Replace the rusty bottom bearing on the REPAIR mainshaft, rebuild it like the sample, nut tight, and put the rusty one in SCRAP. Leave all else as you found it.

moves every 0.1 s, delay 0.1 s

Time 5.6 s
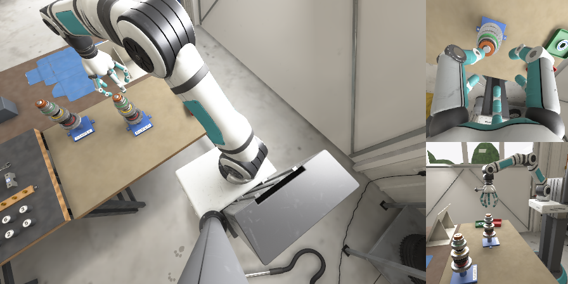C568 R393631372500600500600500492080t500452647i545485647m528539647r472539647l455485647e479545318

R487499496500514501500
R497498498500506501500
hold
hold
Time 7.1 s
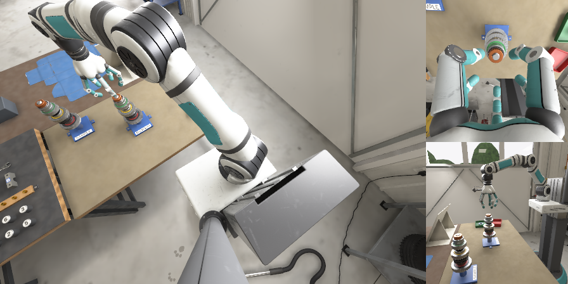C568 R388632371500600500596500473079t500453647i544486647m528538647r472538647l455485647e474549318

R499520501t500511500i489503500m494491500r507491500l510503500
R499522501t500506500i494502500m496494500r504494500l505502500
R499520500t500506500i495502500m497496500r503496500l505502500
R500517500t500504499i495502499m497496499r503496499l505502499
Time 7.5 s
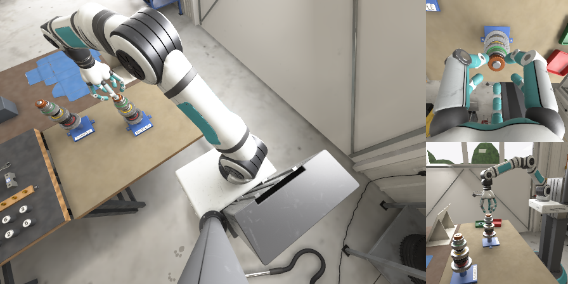C568 R387642371500600500596500473059t500463647i535489647m522530647r478530647l464488647e472551320

R501514500t500515494i480506491m488484492r512484492l520506492
R502511500t500501500i499500500m499498500r501498500l502500500
R502509500
hold
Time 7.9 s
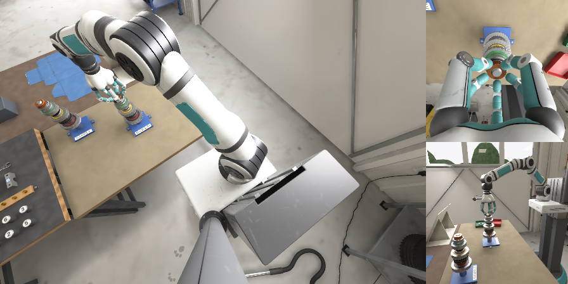C568 R387648371500600500596500473040t500471645i525492644m516522644r484522644l474491644e470553321

R501501499
Rt500502500i499500500m499499500r501499500l501500500
Rt500506500i495502500m497496500r503496500l505502500
Rm495493500r505493500l508503500
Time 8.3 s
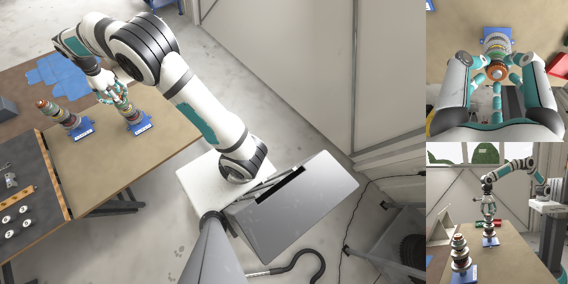C568 R387649371500600500596500473051t500467647i532490647m520527646r480527647l468489646e470553321

Rt500505500i495502500m497497500r503496500l506502500
Rt500505500i495502500m497496500r503496500l505502500
Rt500505500i495501500m497497500r503497500l504501500
Rt500509496i487504494m492489494r508489494l513504494
Rt500517490i476507485m485479485r516479485l524508485
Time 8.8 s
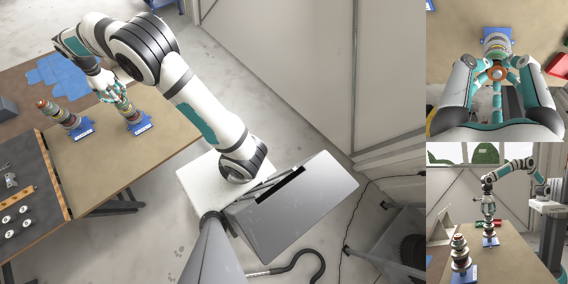C568 R387649371500600500596500473037t500474647i525492647m516521647r484522647l475492647e470553321

Rt500521487i471509481m482475481r518474480l529509481
Rm483477482r517476481
Rt500521487i471509481m482476481r518474480l529510481
Rt500523486i469509478m481474478r519472478l531511478
Rt500526484i465510474m479471475r521469474l534512474
Rt500529481i462511470m477468470r523466469l538513470
Rt500530480i461512468m476467468r524465467l539514468
R502496500r523465467
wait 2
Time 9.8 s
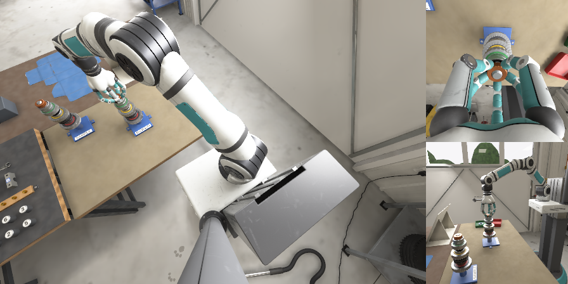C568 R387649371500600500596500474032t500476645i523493645m514519645r487520645l478492645e470553321

R501496500501494500500
R501496500501485500500
R501496500500476500500
R502496499500470500500i461508469l538518468
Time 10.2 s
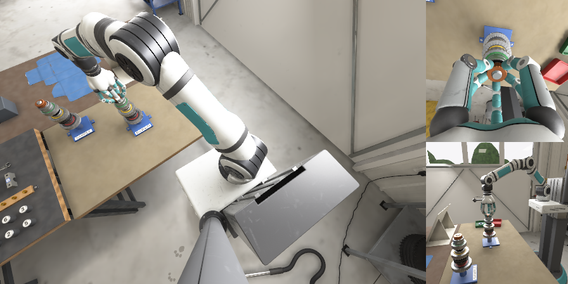C568 R387649371500600500599500488032t500476645i523496645m511521645r484518645l478490645e470553321

R502496499500467500500i460505469m482464469r528468467l537521467
R502495499500466500500i460501470m485462469r531471467l535526467
R502495499500466500500
R502496499500466500500i460499470m486462469r532471467l535527467
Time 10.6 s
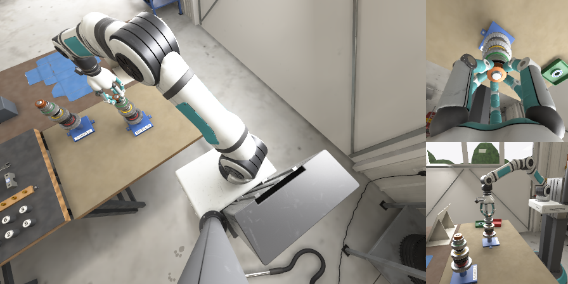C568 R387649371500600500594500535032t500476645i523498645m509522645r482517645l479488645e470553321

R502496499501465500500
R501496500501467500500i458504468r527468467l536522467
R501496501500473500500m476466468r522465468l537516469
R501496501500481500500i460512468m472469468r517463468l537509470
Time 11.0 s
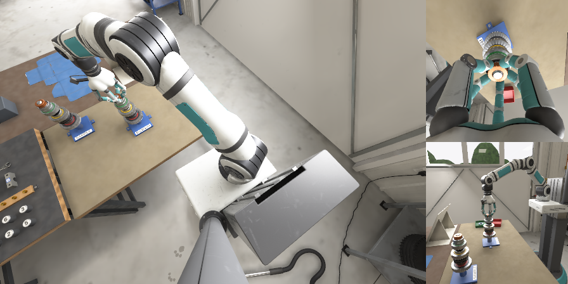C568 R387649371500600500566500575033t500477645i519485644m521512644r495524645l477503644e470553321

R502495501500490500500i470522472m466479472r510459469l540491472
R503493500i475525474m468484475r508462472
Rm468486477
hold
R503493500501498500500t500527482i476525476m468488479r505463475l537485476
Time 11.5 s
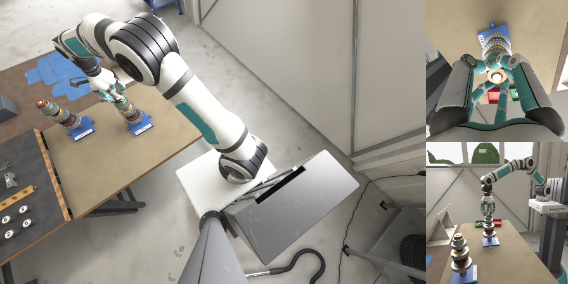C568 R387650371500600500555500583031t500477645i510480641m523502640r503525642l478512641e470554321

R503493500501489500500t500524485i479524480m470491483r503465479l534485480
R503493500501477500500t500522486i482523482m471493485r502467481l532485482
R503493500500463501500t500521488i483523484m472494487r501468483l530485484
R503493500500453500500t500520489i485522486m473496488r500470485l529485485
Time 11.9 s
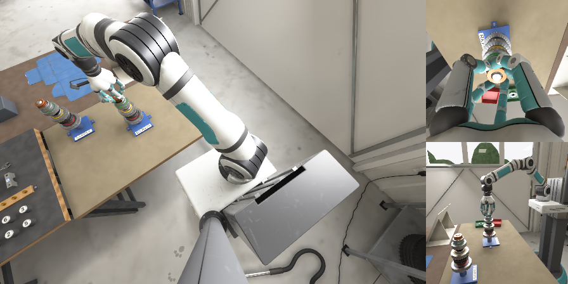C568 R387650371501600500540500592031t500477645i511480642m523502641r502525642l478512642e470553321

R503494500501449500500i485522487m474496489l529486486
R503494500501448500500t500519489i485521487m475496489r501471486l528487486
R503494500500447500500i485520487m476495489r503472485l529489485
R503495501500447500500i485519487l529490485
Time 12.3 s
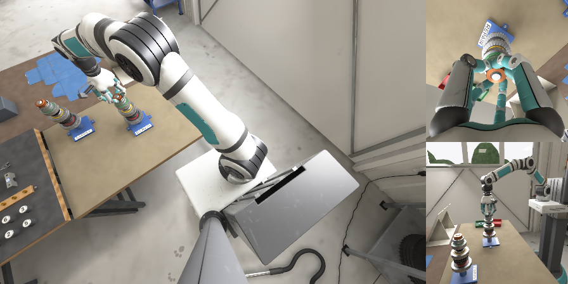C568 R387649371500600500478500597031t500476645i512481642m522505642r499525643l476509643e471553320

R503495501500448500500
R503495501500448500500t500519490i485518488m478495490r505473485
R503495502499447500500t500518490l529491486
R502495502500447500500
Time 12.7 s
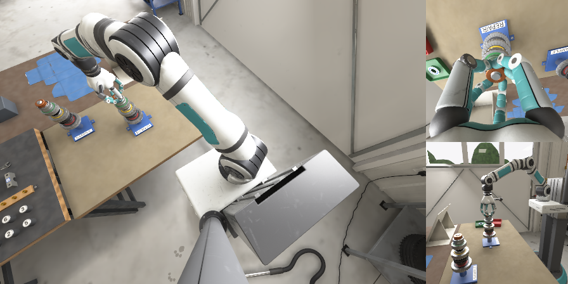C568 R387649371500600501410500545031t500476645i512481642m521505642r498525644l475509643e470553321

R502495502500448500500i485517488l528492486
R502495502500448500500
R501495502500447500500
R501495502500447500500i485516488l528493485
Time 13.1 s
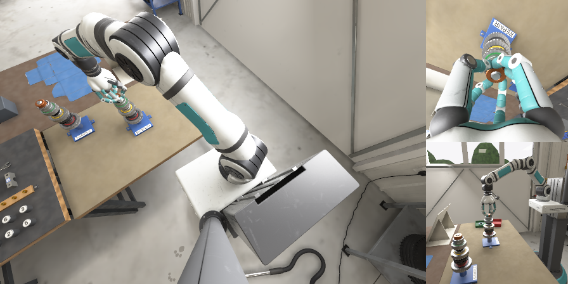C568 R387649371500600500405500468031t500476645i512481642m521505642r498525644l475509643e470553321

R500495502500448500500
R500495501500448500500m479494490r506474485l528494485
R500495501500447500500
R500495501500447500500
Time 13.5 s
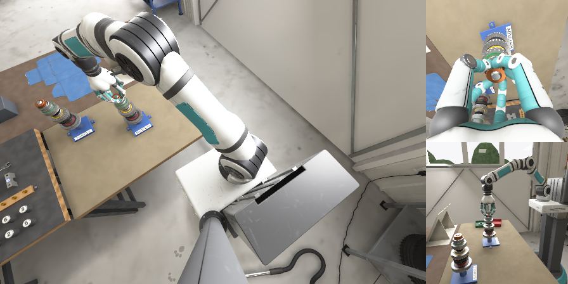C568 R387649371500600500455500411031t500476645i512481642m521505642r498525644l475509643e470553321

R500495500501447500500
R500495500501448500500t499518490i485514488r506474485l528495485
R500495499500449500500t499514493i488511491m487493492r508482489l520500489
R500495499500458500500t500505498i496504497m495498498r502493497l508499497
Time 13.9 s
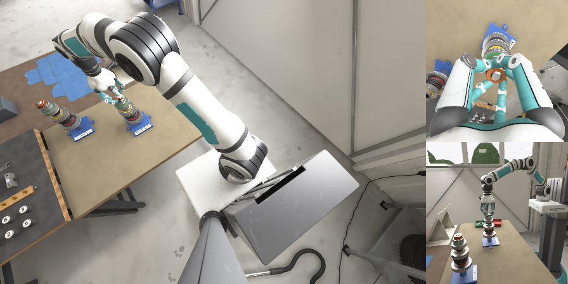C568 R387649371501600500532500405031t500476645i512481642m522505642r498525644l475509643e470553321

R500496499500470501500t500499500i501500500m500501500r499500500l500499500
Rl499498501
R501497498500501500500t500499500i501500500m499501500r498500500l499498500
R501499498500514500500t500499500m499501500l499499500
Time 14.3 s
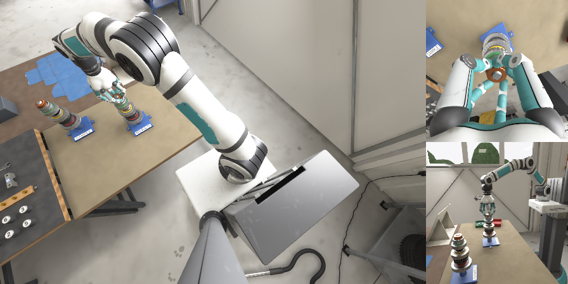C568 R387649371500600500570500429036t500475646i514480643m524506643r498527644l474510643e470553321

R501500499500525500500t500497500i502500500m500503500r498501500l497498500
R502500499500538500500t500492500i511500501m501512501r492505501l493492502
R502500498500548500500t500492501i518505503m498520503r486506502l493488503
R502500499500553500500i519506503m499520503r484503502l495486503
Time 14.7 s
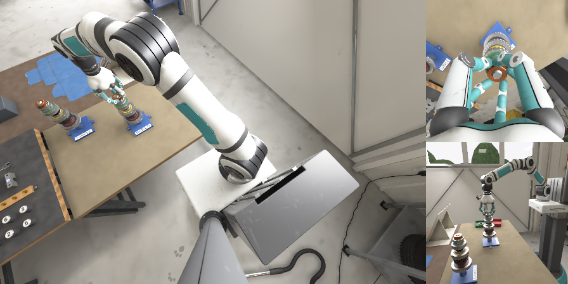C568 R387649371500600500541500409041t500471646i517479643m525509643r496528644l472507643e470553321

R502499500500553500500i511507503m497513503r489499502l497489502
R502499500500553500500i504505501m498505501r494497501l499492501
R501499500500553500500i500504501m498501501l499495501
R501499499500553500500m498500500r499498500
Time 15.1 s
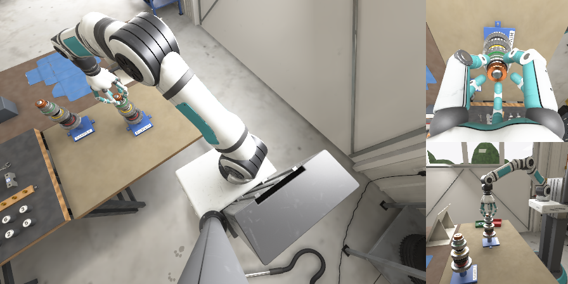C568 R387649371500600501474501403055t500466647i533486646m523528646r481531646l467494646e470553321

R502499499500553501500l500498500
R502499499500553501500i500501500m499500500
R502498500500552500500
R501499500500552500500
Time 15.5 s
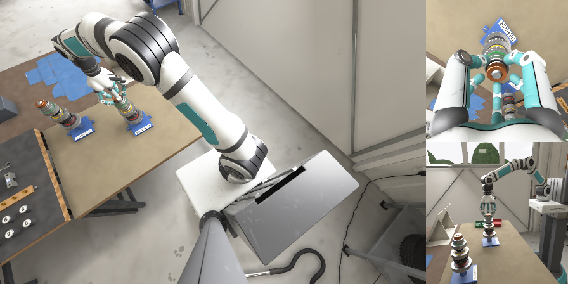C568 R387649371500600501408500460054t500465647i533489647m521528646r480528647l467490647e470553321

R501499500500553500500
R502499500500553501500
R502498500500553501500
R502498499500553500500
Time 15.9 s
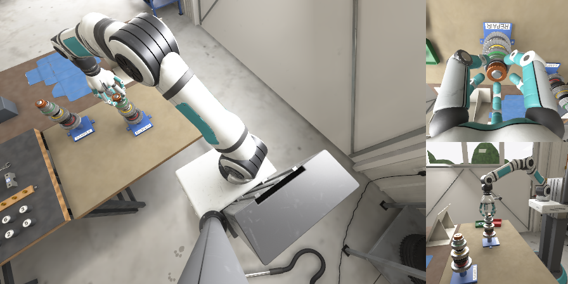C568 R387649371500600500407500536054t500465647i533489647m521528646r480528647l467489646e470553321

R501499499500553500500
R501499500500553500500
R502499500500552501500
R502499500500552501500
